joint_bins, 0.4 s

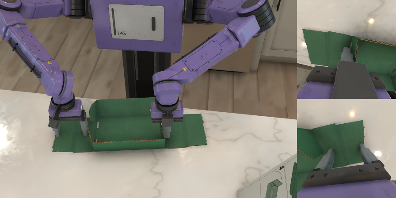R joints 119 36 55 97 88 84 18, 521 -167 15, 1 0 -100, 13 -99 0, 80. L joints 122 33 54 100 -42 -83 87, 503 142 22, 0 0 -100, 16 -99 0, 0. Torso joints 713. Base. Camera 1260 197 928, -70 -10 -71, -12 99 -2

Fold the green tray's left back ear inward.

128 128 128 128 128 128 128 216 116 104 136 98 136 123 127 0 127 128 128 128
